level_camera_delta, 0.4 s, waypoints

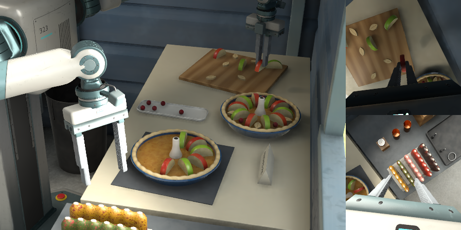R -143 740 1010, 9 99 -14, -82 0 -57, 80. L 329 852 1838, 1 100 1, 80 0 -60, 15. Base. Camera 958, 1 51 86, 100 -1 0

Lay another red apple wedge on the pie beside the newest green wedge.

R500500500 L399478372499471501498 B500500500
